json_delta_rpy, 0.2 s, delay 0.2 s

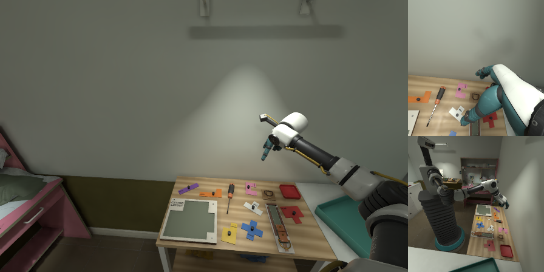R 459 -620 346, 20 24 -95, 55 -83 -9, 96, tips 15 -12 123, 23 106 124, 6 106 125, -10 40 66, -21 39 60. Base. Head -31 29. Camera 70 -54 777, 75 -45 -48, -52 -86 0

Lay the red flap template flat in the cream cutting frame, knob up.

{"arm": {"position": {"x": -40.2, "y": -30.4, "z": -60.4}, "rotation": {"roll": -2.9, "pitch": 3.3, "yaw": -6.0}}}
